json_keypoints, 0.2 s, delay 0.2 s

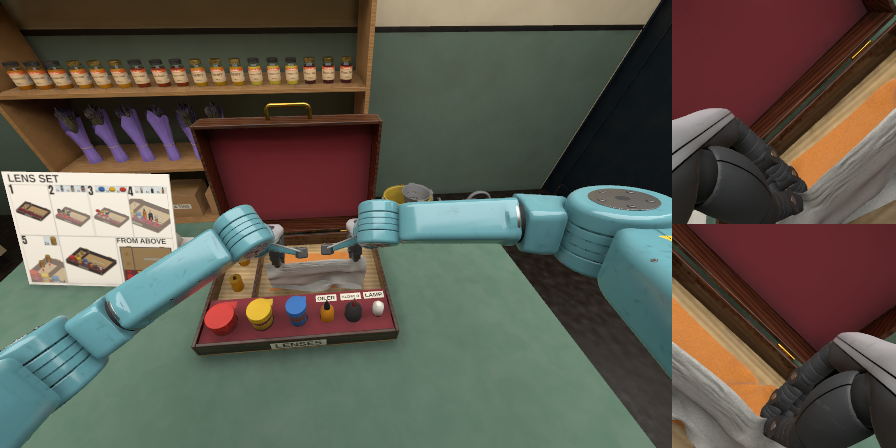R 534 -88 124, 0 -1 -100, 100 -1 0, 0, tips 14 41 122, 22 50 125, 8 52 127. L 531 95 124, 0 1 -100, -100 0 0, 0, tips 13 -43 123, 22 -51 126, 4 -55 123. Base. Head -5 42. Camera 130 -7 595, 74 -6 -67, -9 -100 0
{"right": {"points": [534.0, -87.2, 243.7, 524.3, -87.8, 123.7, 544.3, -87.9, 123.7], "thumb": [14.4, 41.2, 122.4], "index": [22.5, 49.8, 125.2], "middle": [8.4, 51.6, 126.6]}, "left": {"points": [530.7, 94.2, 243.6, 520.8, 94.9, 123.6, 540.8, 94.8, 123.6], "thumb": [13.3, -42.6, 123.2], "index": [22.4, -51.2, 126.0], "middle": [4.4, -55.3, 123.0]}, "base": [0.0, 0.0, 0.000], "head": [-0.086, 0.734]}

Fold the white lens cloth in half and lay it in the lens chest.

{"right": {"points": [546.0, -88.1, 234.1, 536.1, -88.7, 114.1, 556.1, -88.8, 114.1], "thumb": [18.0, 65.1, 111.0], "index": [18.9, 31.1, 115.7], "middle": [5.3, 39.0, 119.6]}, "left": {"points": [547.1, 94.1, 233.8, 537.1, 94.9, 113.8, 557.1, 94.8, 113.8], "thumb": [18.2, -69.3, 110.3], "index": [18.2, -28.6, 115.2], "middle": [4.6, -50.9, 120.7]}, "head": [-0.084, 0.733]}
